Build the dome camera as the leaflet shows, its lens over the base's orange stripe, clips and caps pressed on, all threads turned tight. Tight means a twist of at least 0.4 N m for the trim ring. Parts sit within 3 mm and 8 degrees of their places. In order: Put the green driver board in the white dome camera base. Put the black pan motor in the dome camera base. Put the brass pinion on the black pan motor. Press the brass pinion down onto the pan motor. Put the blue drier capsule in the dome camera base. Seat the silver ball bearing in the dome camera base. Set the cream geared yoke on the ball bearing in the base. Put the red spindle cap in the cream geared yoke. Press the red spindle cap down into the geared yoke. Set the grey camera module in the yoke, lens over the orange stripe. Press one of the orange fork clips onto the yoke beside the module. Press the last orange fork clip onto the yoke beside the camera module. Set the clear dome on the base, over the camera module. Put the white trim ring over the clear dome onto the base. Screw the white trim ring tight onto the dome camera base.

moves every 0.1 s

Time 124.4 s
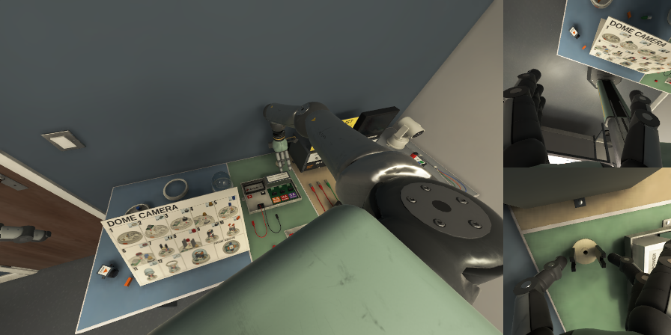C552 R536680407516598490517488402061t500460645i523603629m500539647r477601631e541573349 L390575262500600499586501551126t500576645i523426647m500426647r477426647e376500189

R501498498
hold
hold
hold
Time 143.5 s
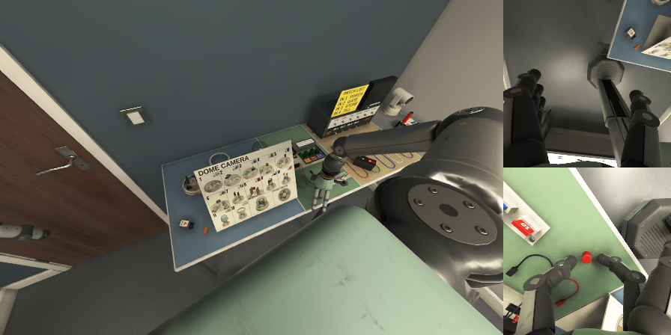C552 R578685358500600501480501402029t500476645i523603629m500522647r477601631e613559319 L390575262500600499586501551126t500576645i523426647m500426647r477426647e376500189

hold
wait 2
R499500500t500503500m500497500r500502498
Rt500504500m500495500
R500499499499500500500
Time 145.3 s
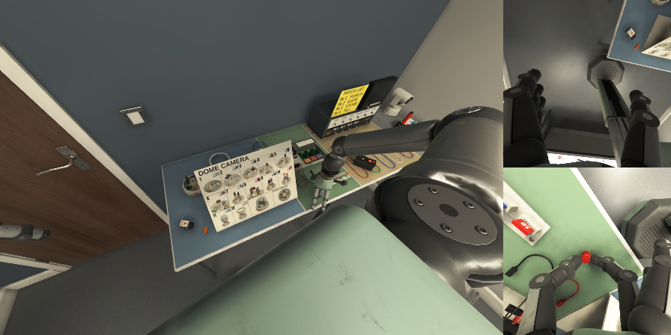C552 R577685358500600500480500402010t500483644i523594636m500512646r477592638e612559320 L390575262500600499586501551126t500576645i523426647m500426647r477426647e376500189

R499497498i500493504r500493504
R494484496i500493504r500493504
R486470492i500493504
R473467485i500493504r500495503
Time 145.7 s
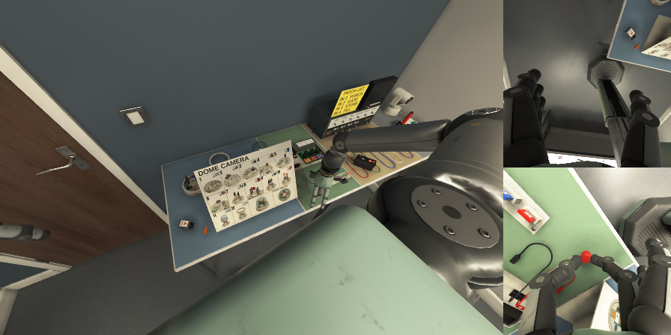C552 R573677355500600500480500402010t500483644i523586641m500512646r477585642e615558316 L390575262500600499586501551126t500576645i523426647m500426647r477426647e376500189

R460471479i500493504r500495503
R454475476500500500500i500493503
R453477476
R454477476
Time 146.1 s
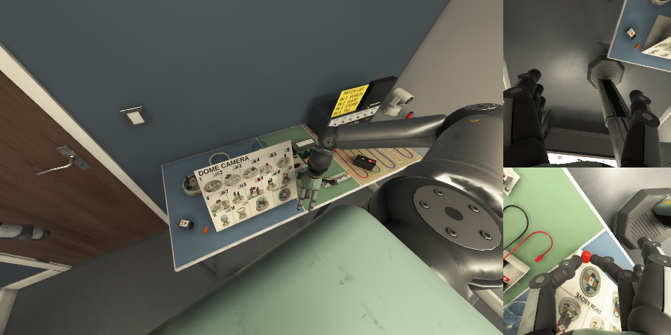C552 R556667347500600500480500402010t500483644i523579644m500512646r477581644e613557319 L390575262500600499586501551126t500576645i523426647m500426647r477426647e376500190

R454477475
R454477475500500501500
R454477475
R454477475
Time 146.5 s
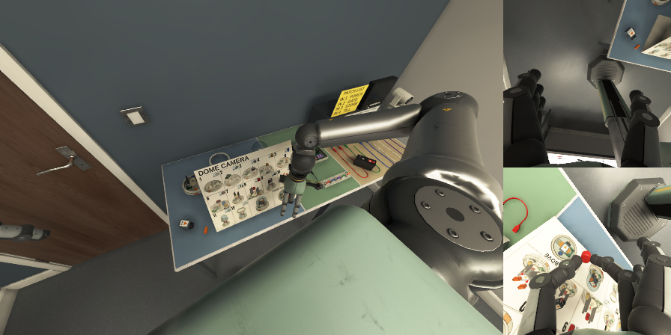C552 R534656334500600500480500402010t500483644i523578645m500512646r477580645e603556330 L390575262500600499586501551126t500576645i523426647m500426647r477426647e376500190

R454477476
R453477476e449488534
R454477476e443477532 Le500498501
R461480479e447474524
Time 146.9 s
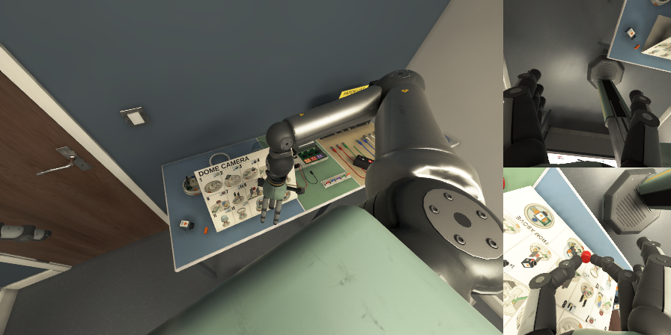C552 R514646324500600500480500402010t500483644i523578645m500512646r477580645e582551344 L390575262500600499586501551126t500576645i523426647m500426647r477426647e376500189

R469484482e457481516
R484490489
R496497496
hold
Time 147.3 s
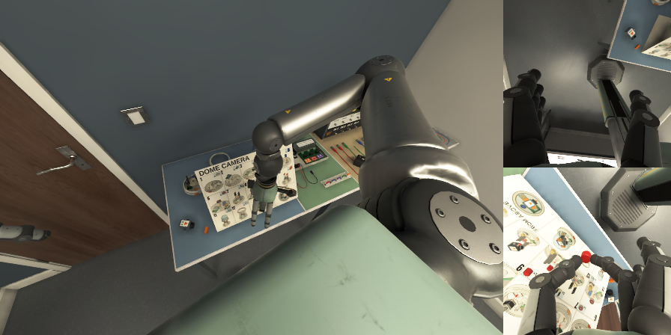C552 R508643321500600500480500402010t500483644i523578645m500512646r477580645e570546349 L390575262500600499586501551126t500576645i523426647m500426647r477426647e377500189

hold
hold
hold
B501502504
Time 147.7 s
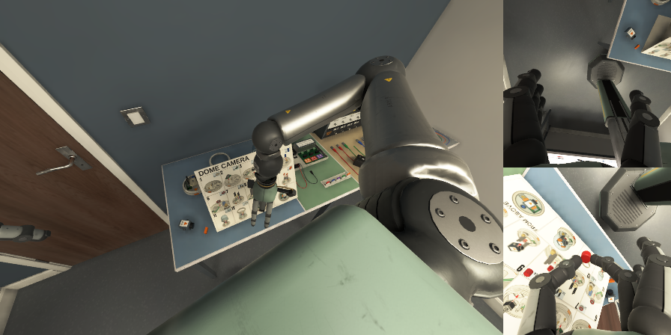C552 R508643321500600500480500402010t500483644i523578645m500512646r477580645e570546348 L390575262500600499586501551126t500576645i523426647m500426647r477426647e376500189

B503510517
B505522535
B507532550
B508538560
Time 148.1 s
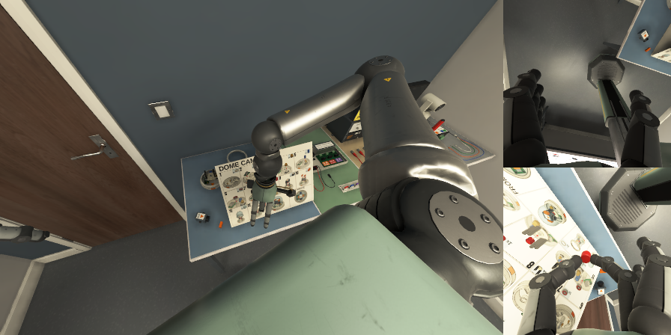C552 R506643320500600500480499402010t500483644i523578645m500512646r477580645e572546346 L389575261499600498586501551126t500576645i523426647m500426647r477426647e376500192

B508540562
B507537557
B506530547
B504519531
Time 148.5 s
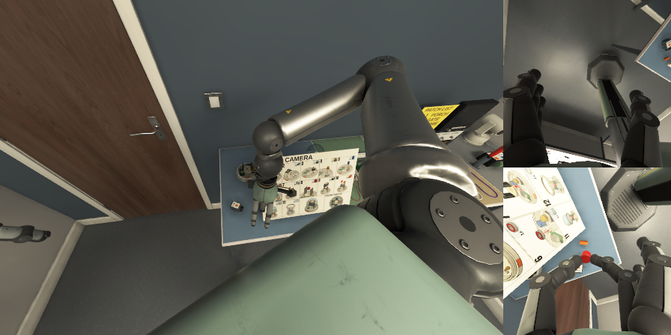C552 R509643321501600500480500402010t500483644i523578645m500512646r477580645e575546349 L391575262500600499586500552126t500576645i523426647m500426647r477426647e380500192

B501507513
hold
hold
hold
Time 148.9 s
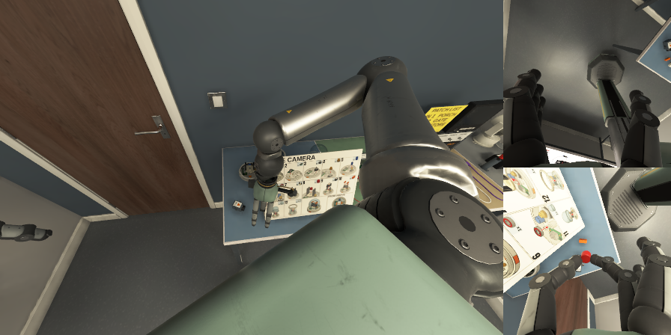C552 R508643321500600500480500402010t500483644i523578645m500512646r477580645e569546348 L390574262499600499586501551126t500576645i523426647m500426647r477426647e375500189

hold
hold
hold
hold
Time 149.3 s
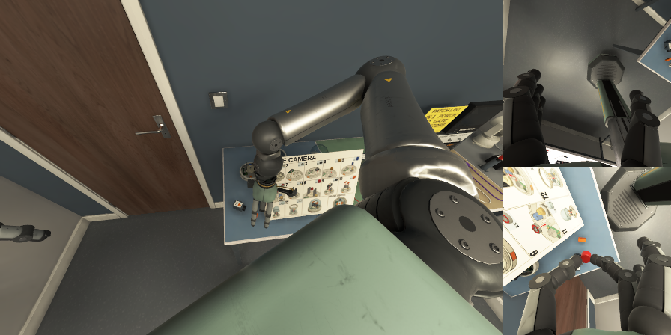C552 R508643321500600500480500402010t500483644i523578645m500512646r477580645e571546349 L390575262500600499586501551126t500576645i523426647m500426647r477426647e377500190

hold
hold
R494489505e492485500
R484480512500499500500e489475501
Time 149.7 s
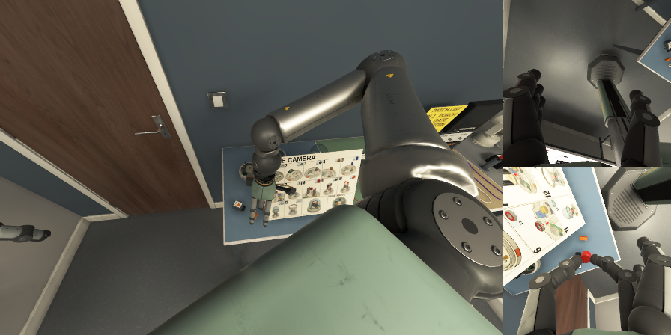C552 R505640322500600500480500402010t500483644i523578645m500512646r477580645e568543348 L390575262500600499586501551126t500576645i523426647m500426647r477426647e376500189

R473482520500497500500e480481502
R465491527500497500500e472491504
R463497532500497500500
R465499535500496500500
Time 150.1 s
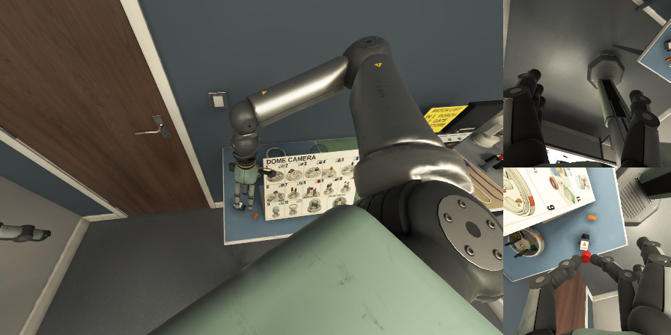C552 R491637335501600499485499401010t500483644i523578645m500512646r477580645e559538350 L390575262500600499586501551126t500576645i523426647m500426647r477426647e377500189

R470499539501496500500
R478499542501497500500
R490499545500497500500e487497500
R499500549500497500500
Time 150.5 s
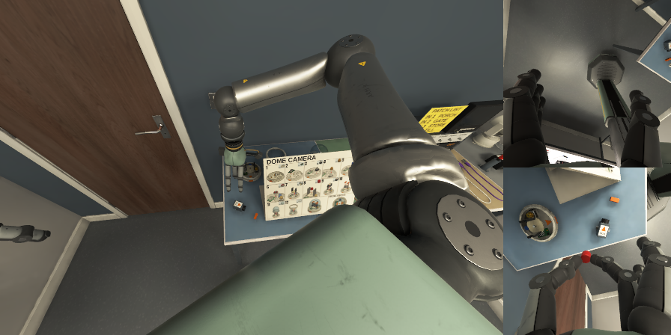C552 R483637354501600499490499400010t500483644i523578645m500512646r477580645e550537351 L390575262500600499586501551126t500576645i523426647m500426647r477426647e377500189

R508499549501497500500
R516500548501496500500
R520503547501496500500
R521507545501497500500
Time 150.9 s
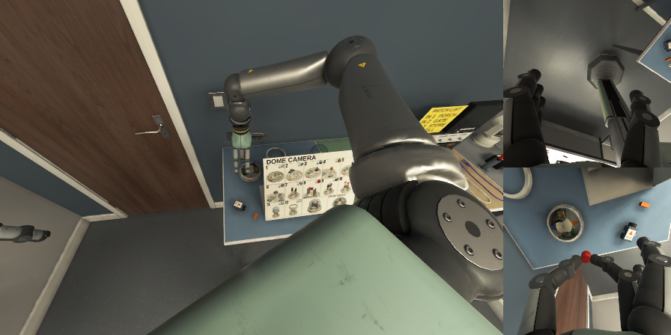C552 R488638376501600500496500400010t500483644i523578645m500512646r477580645e551538350 L390575262500600499586501551126t500576645i523426647m500426647r477426647e377500189

R520516541501497500500
R517526535501497500500
R512537523500498500500
R506543511500498500500
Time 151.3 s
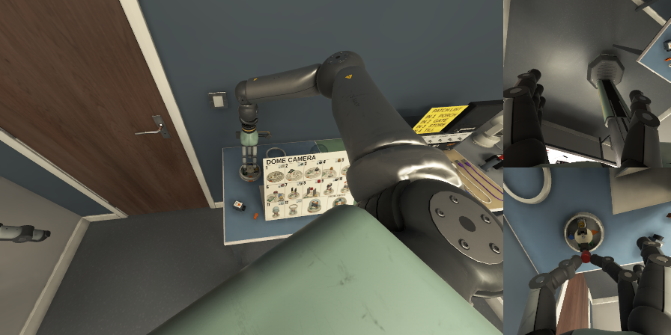C552 R494651389501600499500499400010t500483644i523578645m500512646r477580645e549544351 L390575262500600499586501551126t500576645i523426647m500426647r477426647e377500189

R503541503501499500500
R501532500
R500517499
R501505498501500500500
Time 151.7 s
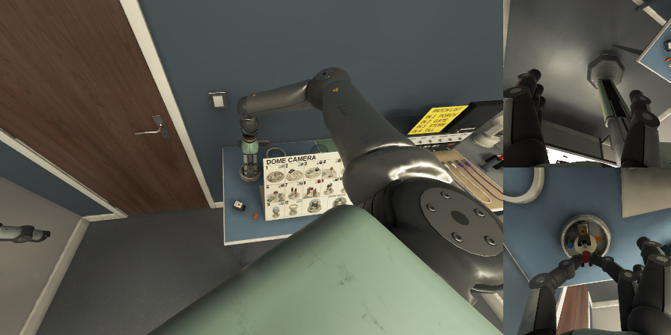C552 R495663390502600499500499400010t500483644i523578645m500512646r477580645e546553352 L390575262500600499586501551126t500576645i523426647m500426647r477426647e377500189

Rt500509497m500490496
R500498499
R500500500
R498510501500497500500
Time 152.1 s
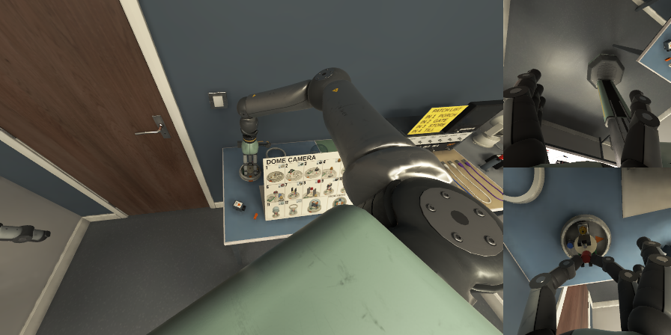C552 R495663390501600500500500400010t500484644i523578645m500512646r477580645e546553352 L390575262500600499586501551126t500576645i523426647m500426647r477426647e377500189

R496519501500494501500
R498521501
R500518500
R501510499
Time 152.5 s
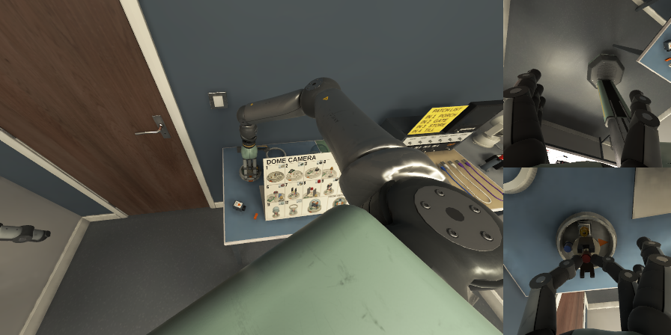C552 R493672390501600500505500400010t500484644i523578645m500512646r477580645e542558351 L390575262500600499586501551126t500576645i523426647m500426647r477426647e377500189

hold
hold
hold
R501500499
R501501499500500499500
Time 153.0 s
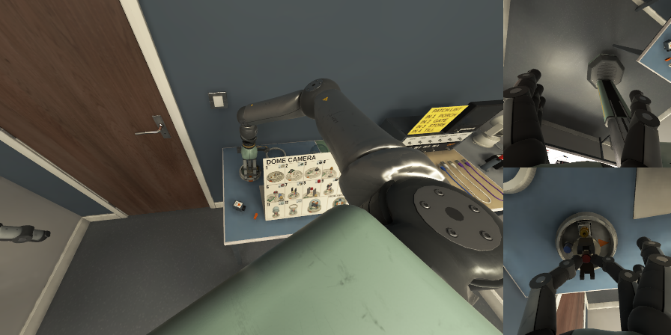C552 R493673391501600500505500400010t500484644i523578645m500512646r477580645e542559352 L390575262500600499586501551126t500576645i523426647m500426647r477426647e377500189

R502503499
R501504499500500499500
R501504499
R501503499
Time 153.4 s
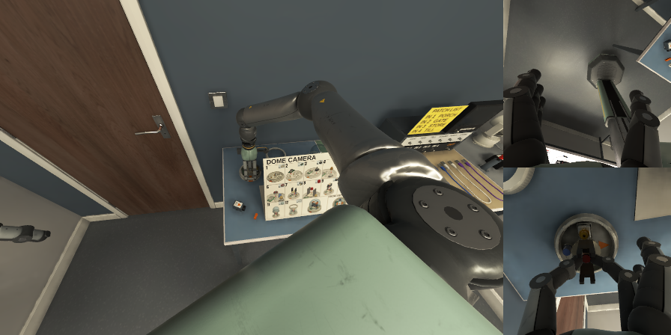C552 R494675390502600500505500400010t500484644i523578645m500512646r477580645e541560351 L390575262500600499586501551126t500576645i523426647m500426647r477426647e377500189

R501503499
R501503499
R501503499
hold
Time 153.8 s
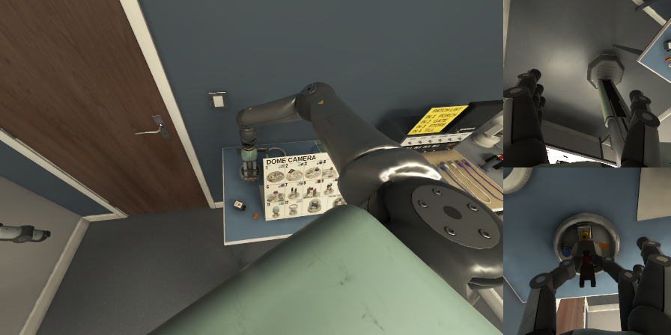C552 R494676391502600500505500400010t500484644i523578645m500512646r477580645e540561351 L390575262500600499586501551126t500576645i523426647m500426647r477426647e377500189

R501499499
hold
hold
hold
